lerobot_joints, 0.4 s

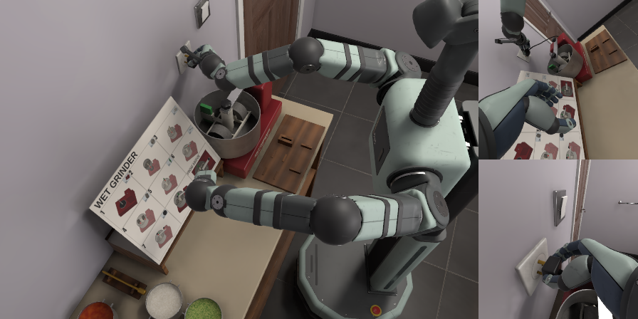R joints 119 -13 -6 59 53 -29 99, 686 -332 1170, 70 -29 -66, -38 -93 1, 31, tips 12 17 104, 20 60 105, 5 61 105, -8 36 47. L joints 133 26 27 80 0 -52 -81, 563 151 1146, 1 0 -100, -17 98 -1, 45, tips 12 -11 104, 18 -68 106, 3 -68 105, -10 -69 102. Torso joints 823. Base. Camera 406 650 2085, 8 -55 -83, -99 -10 -4
{"right_j1.pos": 119.2, "right_j2.pos": -13.4, "right_j3.pos": -6.4, "right_j4.pos": 59.0, "right_j5.pos": 53.2, "right_j6.pos": -29.1, "right_j7.pos": 99.4, "right_grip.pos": 38, "right_thumb_x.pos": 12.4, "right_thumb_y.pos": 17.4, "right_thumb_z.pos": 104.4, "right_index_x.pos": 19.7, "right_index_y.pos": 60.5, "right_index_z.pos": 105.0, "right_middle_x.pos": 5.0, "right_middle_y.pos": 60.6, "right_middle_z.pos": 105.3, "right_ring_x.pos": -8.2, "right_ring_y.pos": 35.9, "right_ring_z.pos": 47.2, "left_j1.pos": 133.1, "left_j2.pos": 25.9, "left_j3.pos": 26.9, "left_j4.pos": 79.9, "left_j5.pos": -0.1, "left_j6.pos": -52.4, "left_j7.pos": -81.0, "left_grip.pos": 56, "left_thumb_x.pos": 12.4, "left_thumb_y.pos": -10.7, "left_thumb_z.pos": 104.1, "left_index_x.pos": 18.0, "left_index_y.pos": -68.2, "left_index_z.pos": 105.5, "left_middle_x.pos": 3.1, "left_middle_y.pos": -68.2, "left_middle_z.pos": 105.3, "left_ring_x.pos": -10.2, "left_ring_y.pos": -69.0, "left_ring_z.pos": 102.3, "t1.pos": 822.6, "forward.pos": 0.0, "left.pos": 0.0, "turn_left.pos": 0.0}

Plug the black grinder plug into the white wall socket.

{"right_j1.pos": 115.2, "right_j2.pos": -13.3, "right_j3.pos": -9.6, "right_j4.pos": 51.6, "right_j5.pos": 52.7, "right_j6.pos": -32.6, "right_j7.pos": 97.1, "right_grip.pos": 20, "right_thumb_x.pos": 15.6, "right_thumb_y.pos": 38.3, "right_thumb_z.pos": 99.3, "right_index_x.pos": 18.8, "right_index_y.pos": 49.6, "right_index_z.pos": 102.3, "right_middle_x.pos": 4.4, "right_middle_y.pos": 48.9, "right_middle_z.pos": 101.4, "right_ring_x.pos": -8.2, "right_ring_y.pos": 36.0, "right_ring_z.pos": 47.2, "left_j1.pos": 132.6, "left_j2.pos": 25.7, "left_j3.pos": 27.0, "left_j4.pos": 79.2, "left_j5.pos": -0.1, "left_j6.pos": -52.7, "left_j7.pos": -81.0, "left_grip.pos": 56, "left_thumb_x.pos": 12.5, "left_thumb_y.pos": -10.6, "left_thumb_z.pos": 104.1, "left_index_x.pos": 18.0, "left_index_y.pos": -67.7, "left_index_z.pos": 105.5, "left_middle_x.pos": 3.8, "left_middle_y.pos": -68.3, "left_middle_z.pos": 105.3, "left_ring_x.pos": -10.3, "left_ring_y.pos": -68.8, "left_ring_z.pos": 102.2, "t1.pos": 822.7, "forward.pos": 0.1, "left.pos": 0.0, "turn_left.pos": 0.0}
